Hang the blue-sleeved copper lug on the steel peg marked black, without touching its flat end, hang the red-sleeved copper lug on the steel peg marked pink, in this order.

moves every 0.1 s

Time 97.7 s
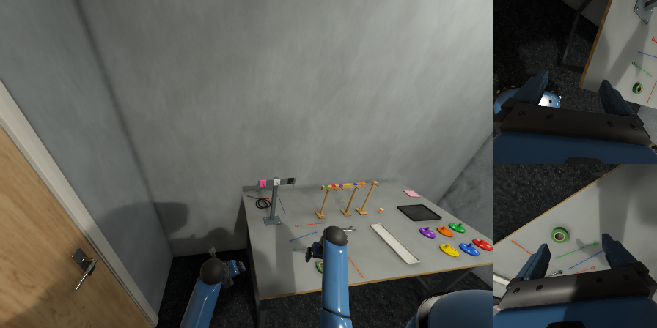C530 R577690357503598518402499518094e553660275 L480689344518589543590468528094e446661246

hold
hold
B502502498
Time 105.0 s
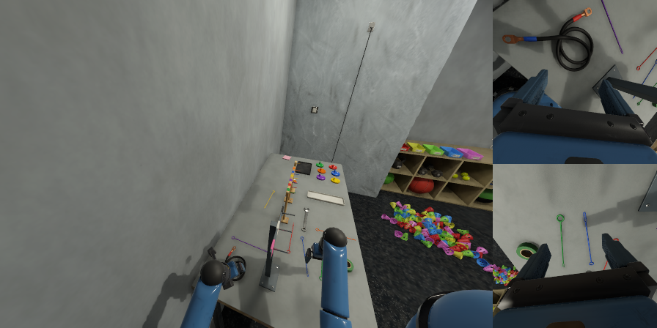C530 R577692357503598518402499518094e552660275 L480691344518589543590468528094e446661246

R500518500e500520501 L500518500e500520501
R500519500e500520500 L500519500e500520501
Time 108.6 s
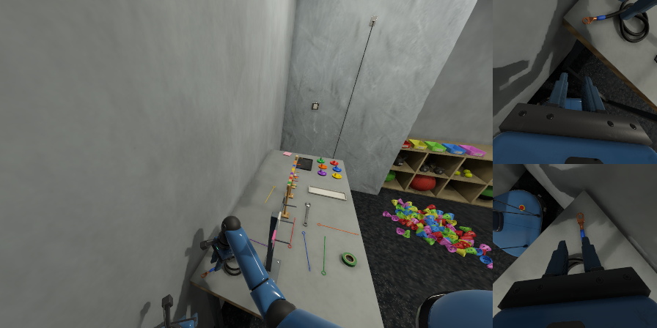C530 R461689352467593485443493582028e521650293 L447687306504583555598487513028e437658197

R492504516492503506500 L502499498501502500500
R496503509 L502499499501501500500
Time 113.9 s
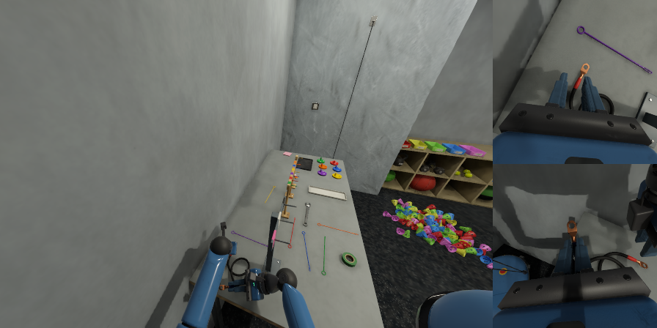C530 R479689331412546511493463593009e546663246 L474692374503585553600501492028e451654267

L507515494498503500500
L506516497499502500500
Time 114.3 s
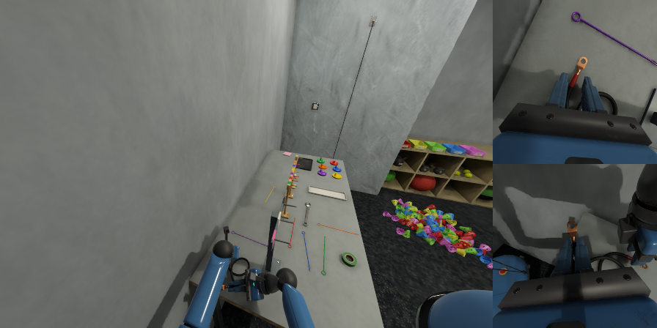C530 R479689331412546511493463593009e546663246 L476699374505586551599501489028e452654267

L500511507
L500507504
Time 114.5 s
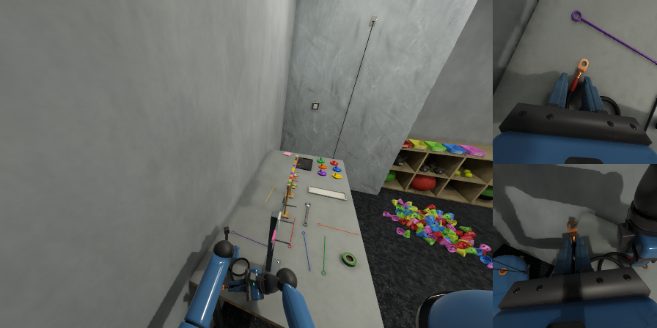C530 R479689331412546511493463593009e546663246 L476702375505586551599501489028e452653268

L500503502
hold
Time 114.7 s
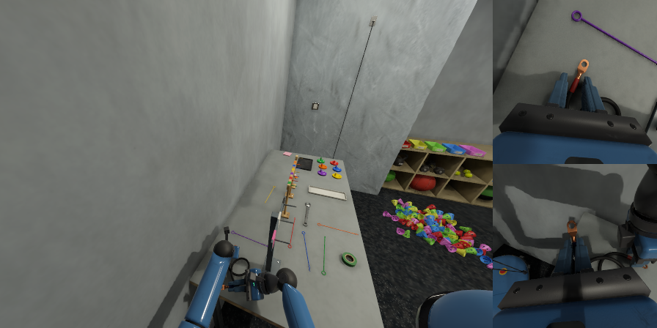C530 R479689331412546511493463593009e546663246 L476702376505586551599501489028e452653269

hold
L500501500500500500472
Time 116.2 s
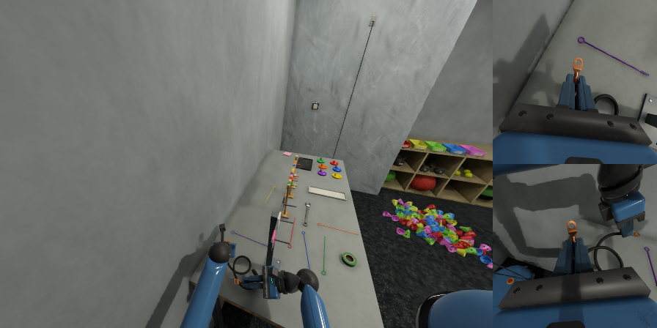C530 R493678330408535515503468595009e545663242 L472687374501577564600505492009e450656261

R538475504494506514500 L474470484516498505500
R539475506494506513500 L473474481516498505500
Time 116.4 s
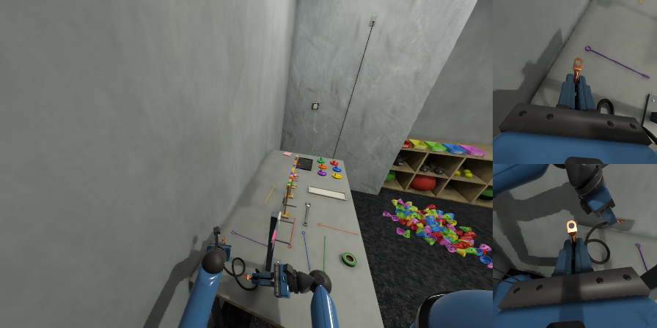C530 R504671331405524519512475596009e543663242 L465679369497567575599511495009e447659253

R540475507494505513500 L474477478517498506500
R540475508494504513500 L475479476517498507500
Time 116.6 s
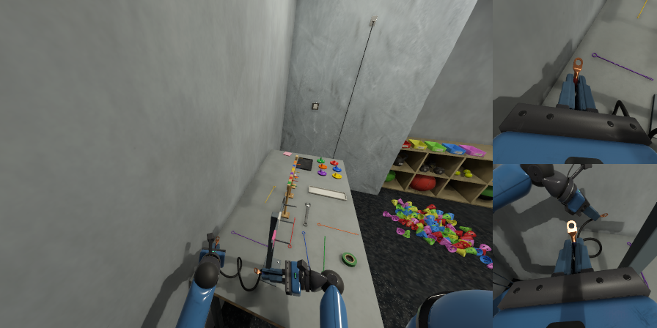C530 R513665333403515521518480596009e543663244 L459674364493556582599516498009e445662244

R541475509494505513500 L478480474516497507500
R541474511495505514500 L480481473516497507500
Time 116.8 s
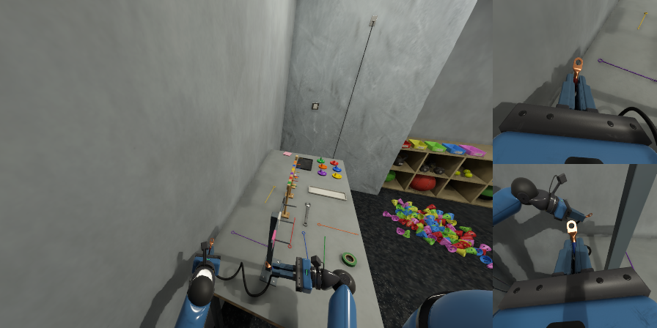C530 R522660335403506525524487596009e543663248 L455670358488546588598521502009e442663234

R541474512495505514500 L481480472516498508500
R541474514494505514500 L482479471516498508500
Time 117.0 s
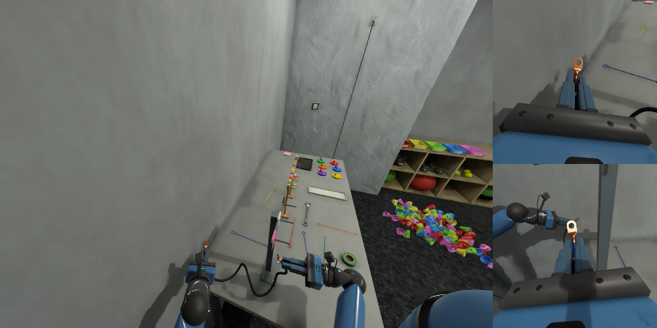C530 R531654338404497528528493596009e545664252 L450665352485534593596526506009e439663224

R541475516494505514500 L483478470515498508500
R541475519494506513500 L484478470515498509500
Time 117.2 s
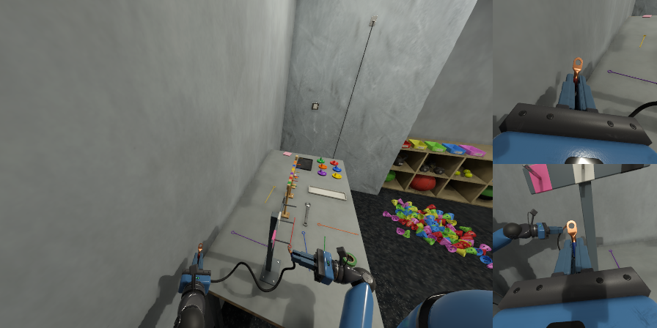C530 R540648341406488532532501595009e548663256 L447660345482522596594531511009e437663215

R537474521494506513500 L487478471514498509500
R533474523494505513500 L490478471513498508500
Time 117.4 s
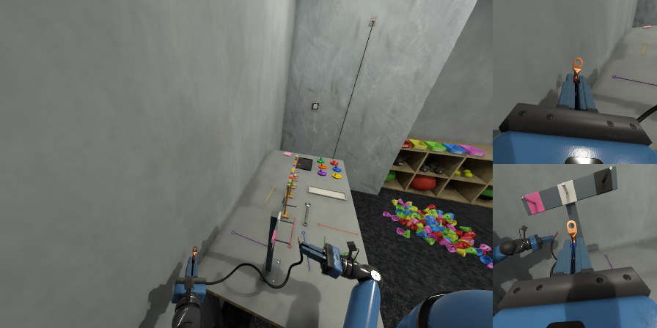C530 R548643346409480537536509593009e552663261 L444655338479510597592536516009e434661207

R526475523495505511500 L493479474511498507500
R518475523495504509500 L497480478510497507500
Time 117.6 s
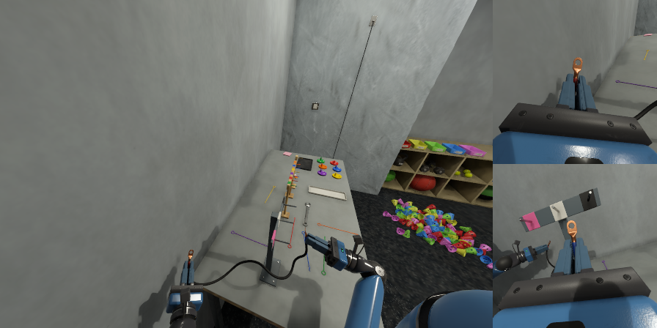C530 R553637351412475541538516591009e555662265 L443651333477502597590539520009e432659201

R510476524495503508500 L500482482509496506500
R503477524496503507500 L504484485508495506500
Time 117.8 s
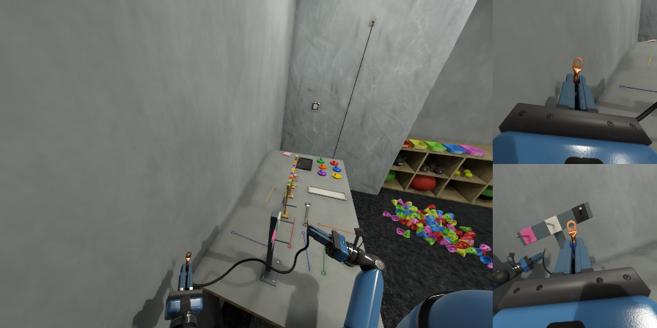C530 R555632357415471543538522590009e557661268 L443647329474494596587542526009e429658199

R496479522497502506500 L507486487507494505500
R493481518497502505500 L508489490506494503500
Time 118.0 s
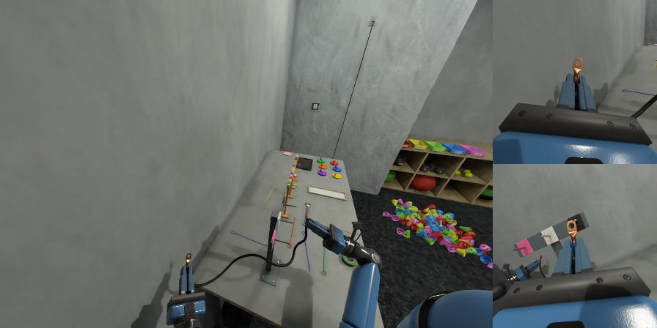C530 R554627361417468545538525589009e558661270 L445644326470488595585543532009e426658199

R495488511 L505494494503496502500
L501498498501499501500
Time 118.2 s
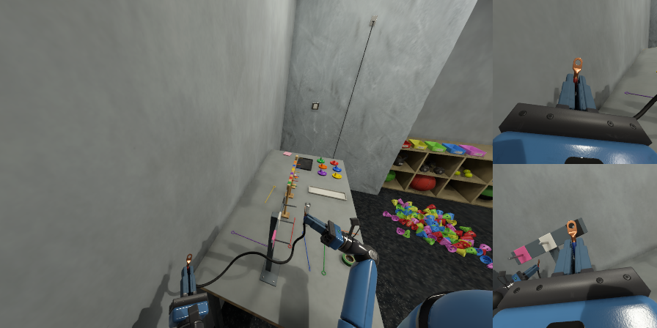C530 R553625363417468546539527588009e558661271 L446643325468486594583543534009e425658201

hold
hold
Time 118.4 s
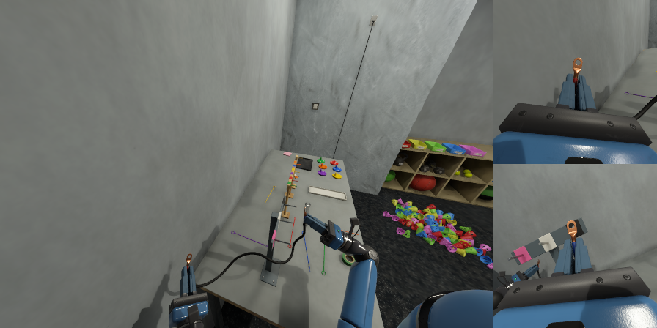C530 R553625363417468546539527588009e558661271 L446643325469486594583543534009e425658201

hold
hold
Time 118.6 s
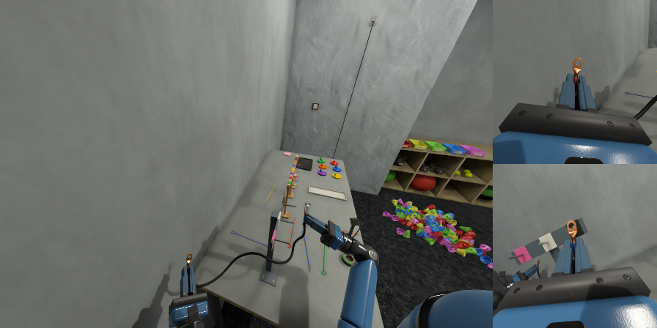C530 R553625363417468546539527588009e558661271 L446643325469486594583543534009e425658201

hold
hold
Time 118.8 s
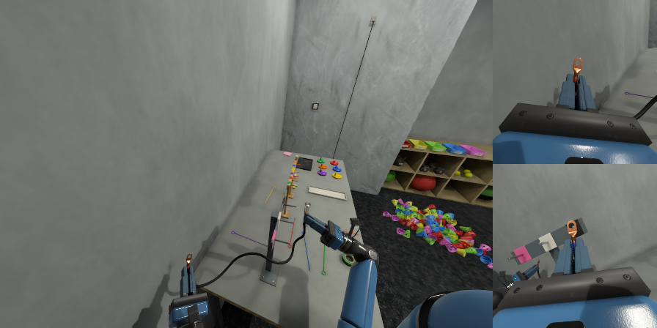C530 R553625363417468546539527588009e558661271 L446643325469486594584543534009e425658201

hold
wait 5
R497499501500501499500
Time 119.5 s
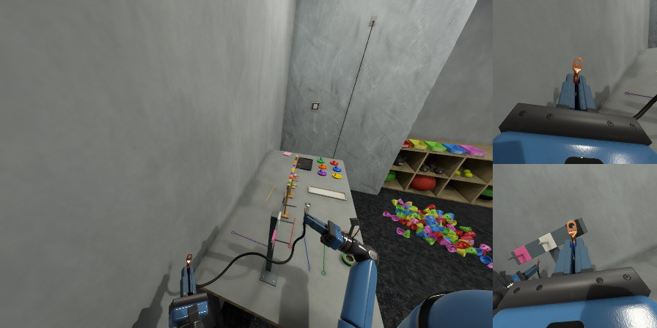C530 R553625363417468546539527588009e558661271 L446643325469486594584543534009e425658201

R493499503499502497500
R490500504499502496500
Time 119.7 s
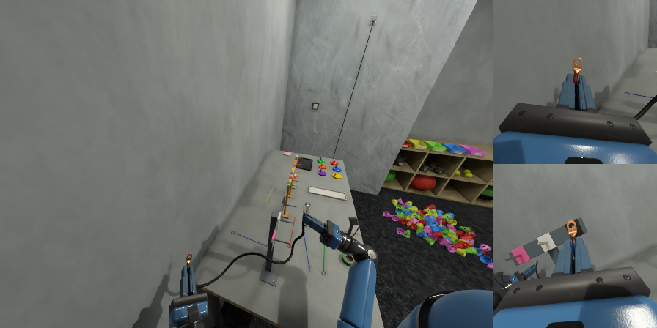C530 R551625364418470548541527587009e557661270 L446643325469486594584543534009e425658201

R490500504499502497500
R492500504
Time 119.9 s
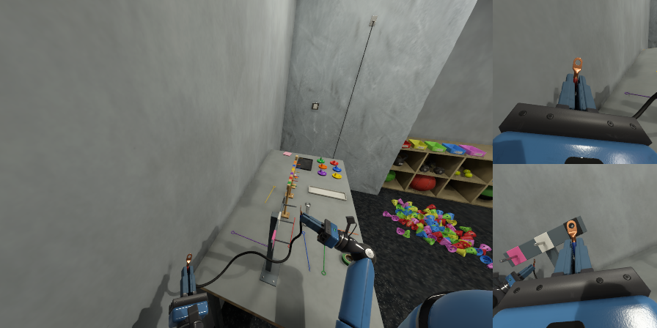C530 R549626365418472549543526586009e556661270 L446643325469486594584543534009e425658201

R493500503
R493500503
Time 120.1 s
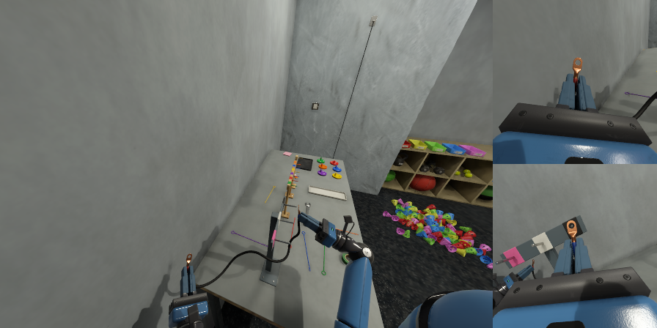C530 R548626366418472549543526586009e556661270 L446643325469486594584543534009e425658201

R493500502
R492501502
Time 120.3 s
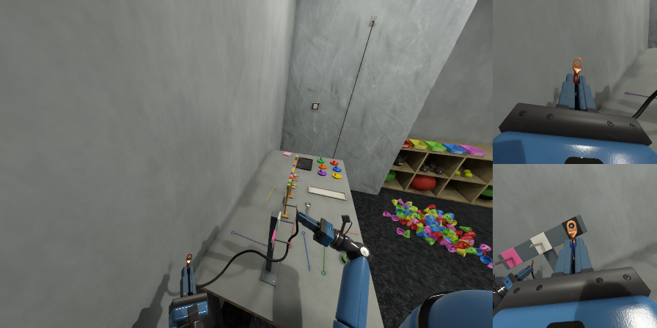C530 R546626366418472550543526586009e555661270 L446643325469486594584543534009e425658201

R490501504
R488501505
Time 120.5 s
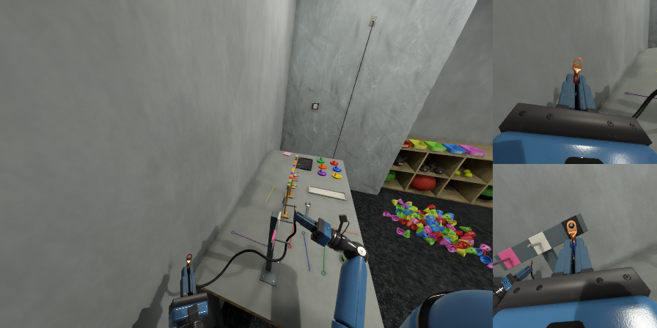C530 R544626367418472550543526586009e555661270 L446643325469486594584543534009e425658201

R487501505
R486501505
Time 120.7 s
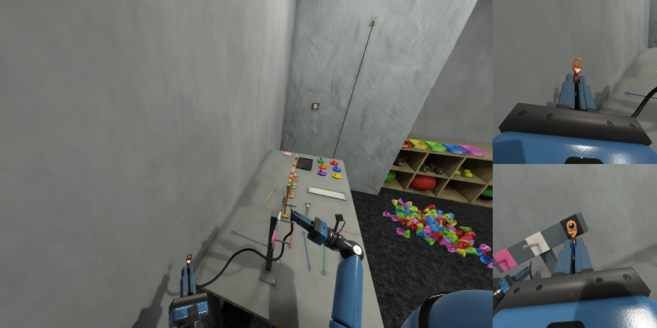C530 R541626368418472549543527586009e554661270 L446643325469486594584543534009e425658201

R487501504
R493501502
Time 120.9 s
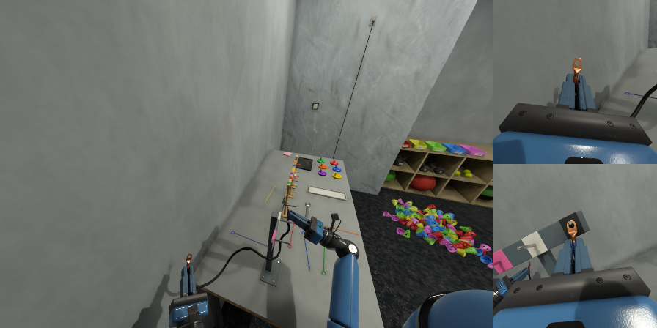C530 R538627369418472549543526586009e553661270 L446643325469486594583543534009e425658201

R498500501
hold
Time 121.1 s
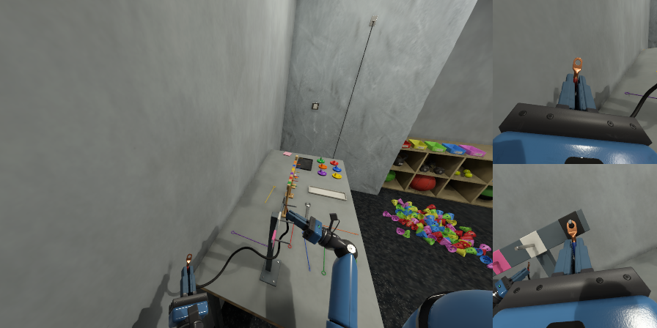C530 R537627370418472550543526586009e553661270 L446643325469486594584543534009e425658201

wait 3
R500499499
R501498499
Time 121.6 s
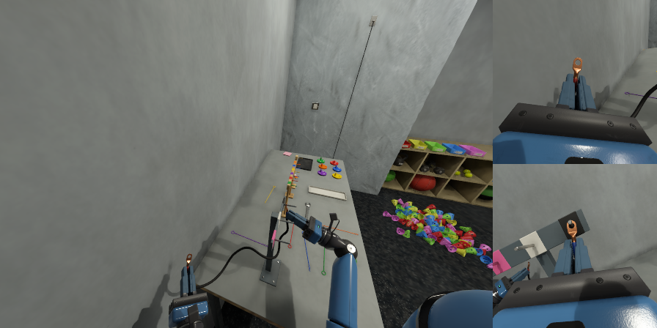C530 R537627370418472550543526586009e553661270 L446643325469486594584543534009e425658201

hold
hold
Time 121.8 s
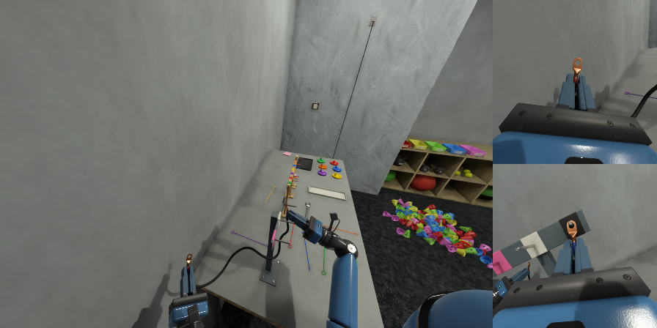C530 R537627370418472550543526586009e553661270 L446643325469486594584543534009e425658201

R500500500
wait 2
R500500500
R500501500500500500535
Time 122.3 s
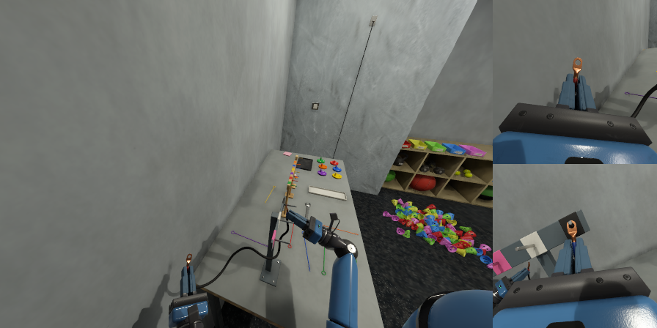C530 R537627370418472550543526586009e553661270 L446643325469486594584543534009e425658201

hold
hold
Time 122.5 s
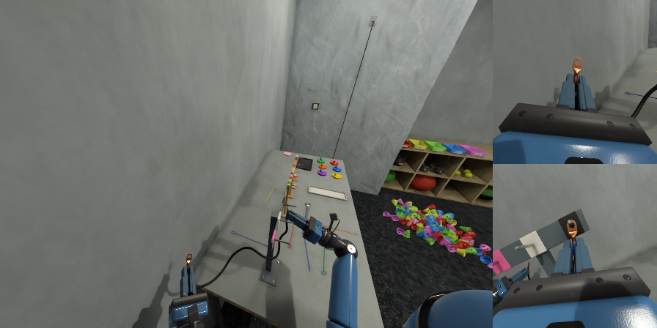C530 R537627370418472550543527586017e553661270 L446643325469486594584543534009e425658201

hold
hold
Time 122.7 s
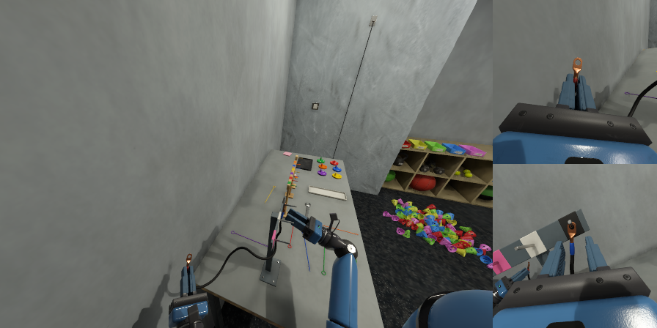C530 R537627370418472550543527586039e553661270 L446643325469486594583543534009e425658201

hold
R506500496
